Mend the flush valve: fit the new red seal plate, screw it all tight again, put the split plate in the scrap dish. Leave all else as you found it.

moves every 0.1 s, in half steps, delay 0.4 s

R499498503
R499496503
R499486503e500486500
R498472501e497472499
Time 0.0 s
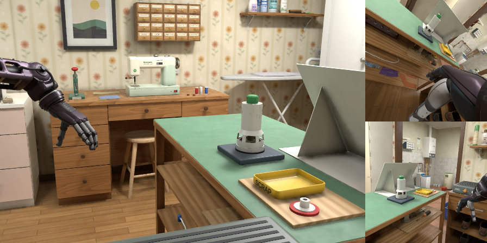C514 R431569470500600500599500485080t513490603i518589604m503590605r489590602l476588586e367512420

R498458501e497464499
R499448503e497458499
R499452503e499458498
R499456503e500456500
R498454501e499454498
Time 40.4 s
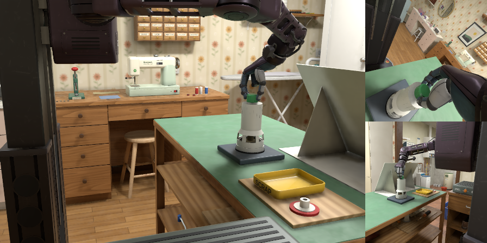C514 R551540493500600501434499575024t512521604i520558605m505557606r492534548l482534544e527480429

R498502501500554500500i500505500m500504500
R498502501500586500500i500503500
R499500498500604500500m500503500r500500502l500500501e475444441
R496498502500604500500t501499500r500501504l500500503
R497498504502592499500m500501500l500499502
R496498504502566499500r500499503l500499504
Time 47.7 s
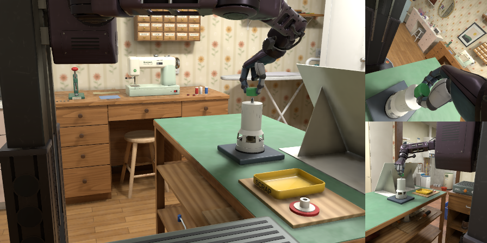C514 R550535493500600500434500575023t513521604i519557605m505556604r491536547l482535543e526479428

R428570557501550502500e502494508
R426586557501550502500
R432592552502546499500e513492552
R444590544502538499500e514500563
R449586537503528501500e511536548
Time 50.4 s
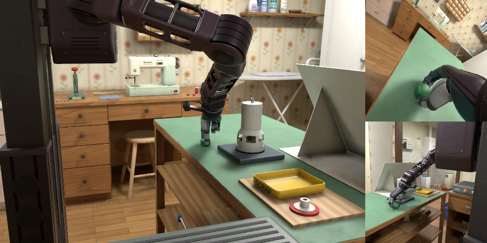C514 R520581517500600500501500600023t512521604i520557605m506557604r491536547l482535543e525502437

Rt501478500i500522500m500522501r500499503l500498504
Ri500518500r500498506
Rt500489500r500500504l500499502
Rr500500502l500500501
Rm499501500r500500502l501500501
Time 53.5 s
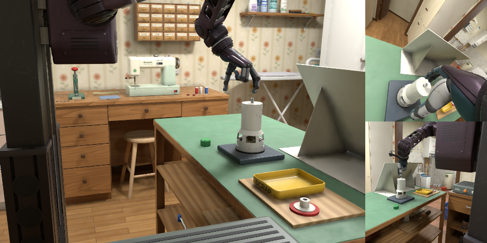C514 R544535499500600501591501458072t512497605i519582605m505581605r492533555l482533550e525456450

R516498487500546500500e494496528
hold
R500500500
hold
hold
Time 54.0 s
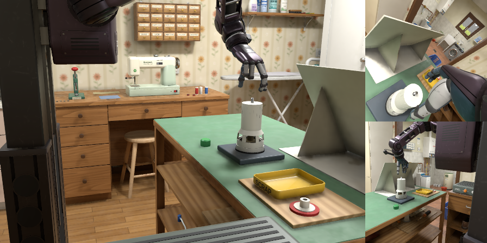C514 R550533493500600501552500415072t512497605i519582605m505581605r492533555l482533550e522450461

R498498501
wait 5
R496498500
hold
hold
hold
R498522501e501510515
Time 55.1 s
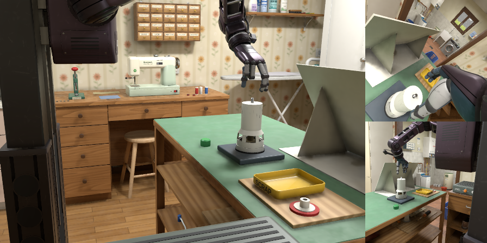C514 R551533493500600500549500413072t512497605i519582605m505581605r492533555l482533550e522449462

R498544501497502499500e504522521
R498558501e507534523
R498556501
R496552502
R496544502
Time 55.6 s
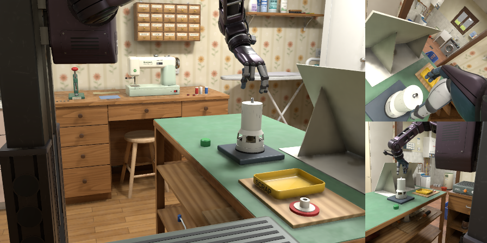C514 R551536493500600500549500413072t512497605i519582605m505581605r492533555l482533550e522450463

R498526501
hold
hold
hold
R496498502t500504500i500496500m500495500
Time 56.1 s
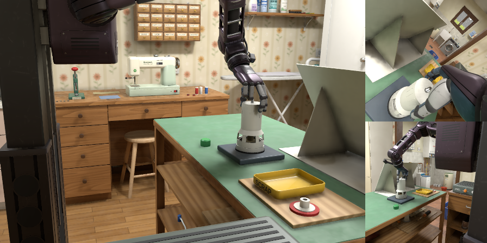C514 R551548493500600499548499412072t512497605i519582605m505581605r492533555l482533550e524458467

R496498504
Ri500496500m500495500
Rt500503500i500496500m500495500
Rt500503500i500496500m500495500
Rt500503500i501496500m500495500
Rt500503500i501496500m500495500
Rt500503500i500496500m501500500
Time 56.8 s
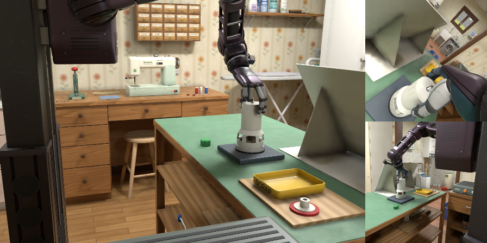C514 R551549493500600499548499412064t513500605i519578606m505577605r492533555l482533550e524459468

Rt500503500i500496500m500501500
Rt500503500i500501500
Rt500503500
Rt500505500i499497500m500496499
Rt501520498i499487499m500489498r500501498l500500498
R498500501500498500500t503533493i498480498m500482496r500500497
R496500502503484501500t503538490i499479497m500481495l501500498
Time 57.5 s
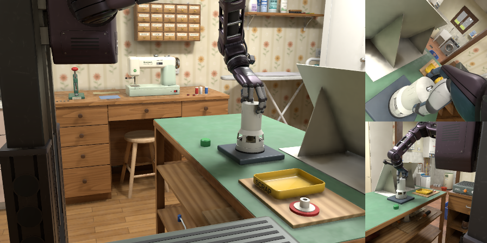C514 R551549493500600499548499412055t512506605i520574605m505574606r492533555l482533550e524459468

R496500502503464501500t503539489i498478496m500480495r500500498l501501498
R497502499501430502500i498477496m500479495r500500498e510496448
R498500501500400500500t499538489m501480495r500500498l500500498e518510415
R500500504502382499500t494538488r500500498l500500498e516512398
R499500507502376499500t491538488m502483495r500500498e511524380
R496500506502376499500e504546357
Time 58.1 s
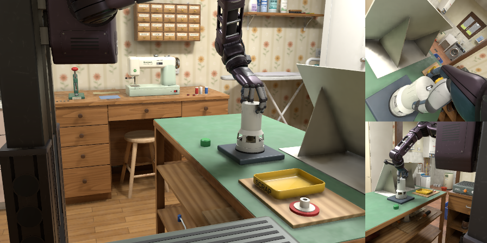C514 R550549493500600500561500421050t518509605i519571605m504570605r492534552l482533547e524458466

R496500504502376499500t498539489r500501498l500501498e493564344
R496500500502378499500m501480495e481562360
R497500499500380500500e475546392
R497500499500390500500t505538489i498479496r500501499l500501499e477516429
R496502500502398499500
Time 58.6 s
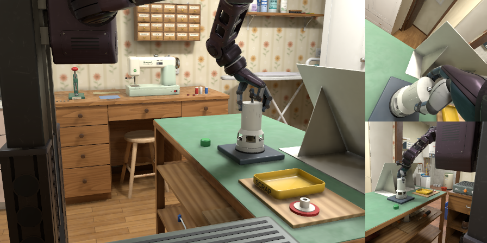C514 R551549493499600500600501506050t509509604i520571605m504571605r492534550l482534545e527463441

R494502501503416501500
R498500501502444499500t507538489r500501499
R502500499499468498500e503450546
R500500500499476498500e502496508
R499500503500478500500e500534473
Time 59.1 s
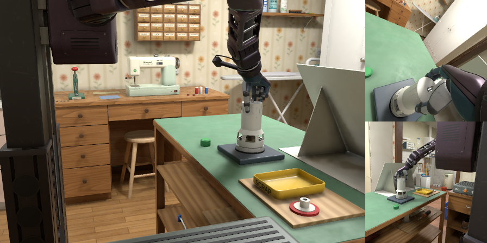C514 R550549493500600500554500584049t508508604i521570605m505571605r492535548l482535543e523469419

R498500501500476500500t506540489i497480497
R498500501500476500500
R498500501500476500500
R496500502500476500500
R496500502500476500500
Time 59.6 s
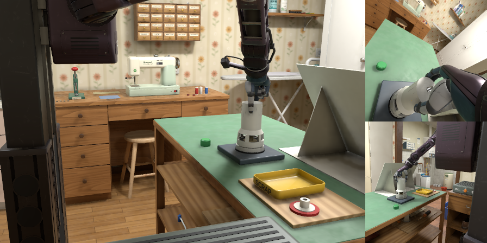C514 R551549493500600500529500596050t511507604i521570605m505570605r492536547l482535543e523462425

R496500502500468500500
R496500502499440498500e506548508
R496500502499408498500
R496500502502388499500
R496500502503388501500t502539489m501481496e522536579
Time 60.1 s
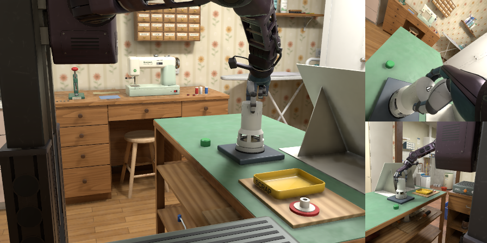C514 R551548493500600500508500600050t513507605i520570605m505570605r492536547l482535543e523473418

R496498502501424502500
R496498502500466500500
hold
hold
hold
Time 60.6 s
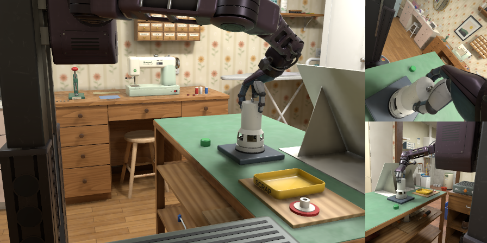C514 R551548493500600501436499577050t514507605i520570605m505570605r492536547l482535543e526485428

Rt501521497i499489499m500490498
R498500501499502498500t501500500i500499500m500499500
R498500501499504498500t500498500i500502500m500502500
R498500501500508500500t500496500i500504500m500504500
R498498501500516500500t500490499i499510500m500510500r500500501l500500501
R498498501500532500500i499511500m500511500r500497503l500498504
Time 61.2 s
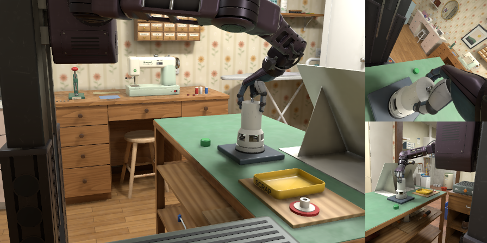C514 R551548493500600501430499572050t513507605i520570605m505570605r492536547l482535543e527485432

R498498501500566500500t500496500i499504500m500505500r500498505l500499503
R497498499500596500500t500501501m500499500r500499503l501498504
R496496500500604500500t500503501i500497500r500500502l500500503
R496496502500596500500t500503500r500500502
R496498506503582501500l500500501e496410502
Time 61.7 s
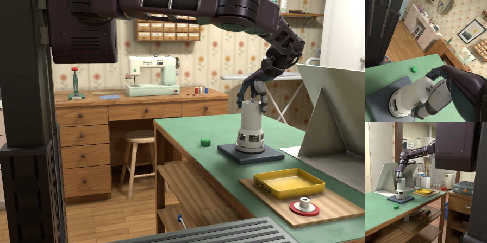C514 R551548493500600500439500579069t513498604i520580605m505579606r492535548l482535544e526485429

R496498506503558501500r500500502l500500501
R497496504502538499500r500500503l501499502
R498498501500528500500r500500502l500500501
R499498498500526500500l501500501e500448540
R494500501499524503500
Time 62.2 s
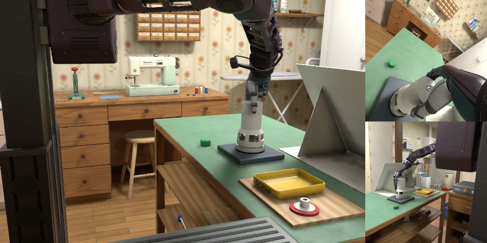C514 R551548493500600500513500599066t513500604i520579605m505579606r492534553l482534548e523474418

R493500504501526502500
R498500501500526500500
R502498499499528498500
R501498502500532500500
R497500504498560501500
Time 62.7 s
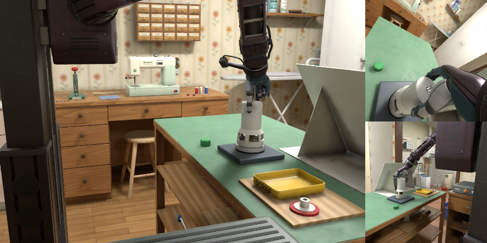C514 R551548493500600500538500593066t513500604i520579605m505579606r492534555l482533550e523460426

R498500501498594501500e505554497
R498498501499616498500
R500496504501620497500e523530558
R498500505500622500500
R497500504498620501500
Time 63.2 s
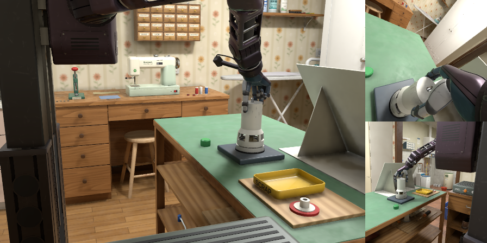C514 R550548493499600500563501577066t513500604i520579605m505579606r492534555l483533550e523471418

R495502503498620501500e517416648
R498498501497620499500e502398656
R500496500496622500500e488426645
R497496499496614502500e482458615
R498496501498574501500
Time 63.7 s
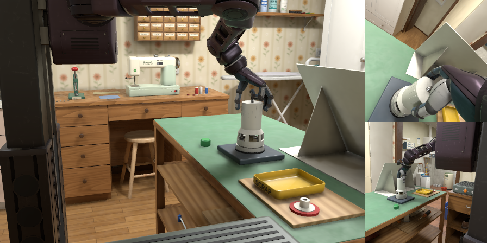C514 R551548493499600502599502488066t513500604i520579605m505579606r492534555l483533550e527478432

R498496501498532501500
R497498499498508501500
hold
hold
Rt500506500i500496500m500495500
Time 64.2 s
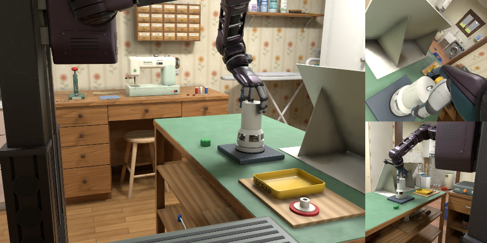C514 R551548493500600501551501414066t513500604i520579605m505579606r492534555l483533550e526463462

hold
Rt500506500i500496500
Rt500506500i500496500m501495500
Rt500505500i500495500m501495500
Rt500501500m500500499
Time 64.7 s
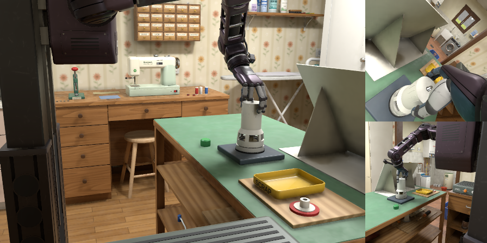C514 R551548493500600500548501412064t513501604i520578605m505578606r492534555l483533550e526463463

Rt500505500i500499500m500498499
Rt500514499i500495500m500494499r500500498l500500498
Rt501523497i499491499m500489498
Rt501524496i499489499m500488498r500500497l500500498
R498498501499490498500t501524496i499488499m500487498l500500498
R498494501499476498500t501524496r500500498e496482497
R497494499499448498500r500500498l500500498
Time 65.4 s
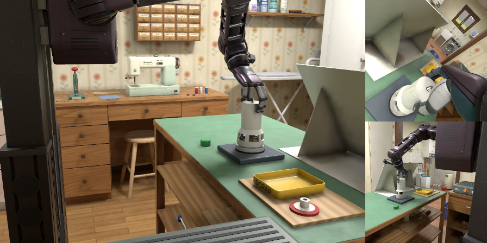C514 R551548493500600500548501412052t513508604i520573605m505573605r492534554l482533549e526463463

R497494499499414498500r500500498
R498494501500390500500e503480431
R496494502500380500500t501525496r500500498l500501498e508500400
R496496502500380500500e508530368
R496496502502380499500e499552355
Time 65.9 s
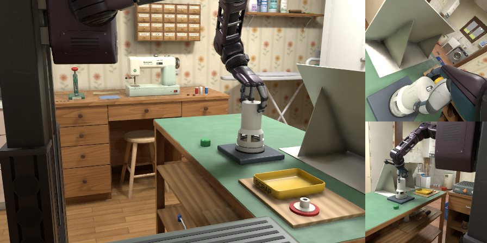C514 R551548493500600500568500426051t513508604i520572605m505572605r492534551l482533546e525461462

R496494502502380499500r499501499l500501498e486564352
R496494502502380499500e476552373
R496496502502384499500e476524413
R495496503502394499500
R493496504503406501500m500487498r500501499
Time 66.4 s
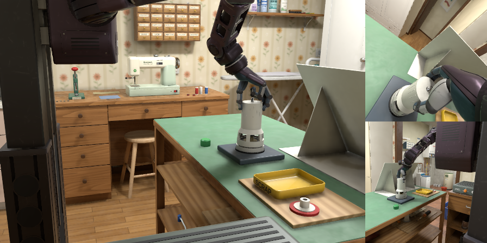C514 R551548493499600500598501517051t513508604i520572605m505572605r492534549l482534544e527463437

R496496504503430501500e501420555
R501494502502456499500e500446545
R502494504501474497500e500490513
R500496504501476497500e501528479
R498494505500474500500
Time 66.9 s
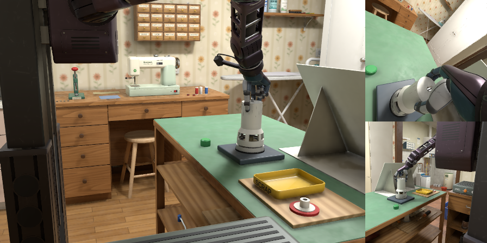C514 R550548493499600499547501588051t511509604i520572605m505573605r491535548l482535543e523464422

R497494504500474500500
R497494504500474500500
R497494504502474499500
R497494504502474499500
R497496504500452500500
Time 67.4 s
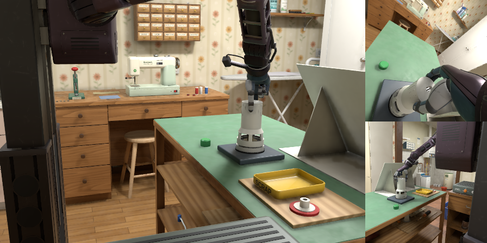C514 R551548493500600499524501597051t513508605i520572605m505572606r491535547l482535543e523463423

R497496504500416500500e510560520
R496494502500390500500
R497494504500380500500e523540578
R496496502501408502500e518518571
R495500503501450502500
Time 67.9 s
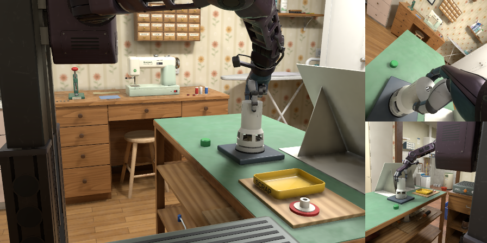C514 R551548493500600499493501600051t514508605i520572605m505572606r491535547l482535543e523475419

hold
R496500500
hold
R496494502t499525495r500501499
R496474502
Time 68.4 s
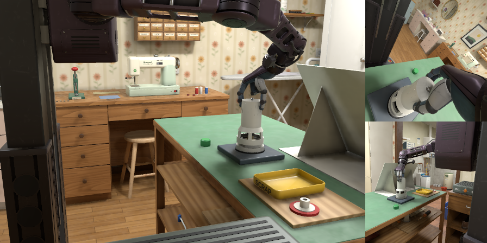C514 R551547493500600501430499572051t514508605i520571605m505572606r491535547l482535543e527483432

R496448502
R496428502
R498420501e499456494
R498416501t503524496e498452496
R498414501
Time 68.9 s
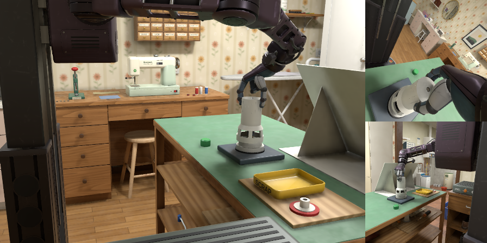C514 R551544493500600500430500571051t512508604i520571605m505572606r492536547l482535543e527482432

R496414502
R496414502
R497418504e493454504
R496426509e492446511
R488446529500504500500e496456520
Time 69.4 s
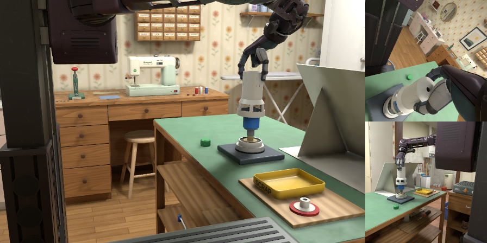C514 R551524493500600500430500571051t513508604i520572605m505572606r492536547l482535543e526472430

R478472549500508500500e500476522
R469508572500512500500e505492531
R464534588500514500500
R458558599500516500500
R457574602500516500500
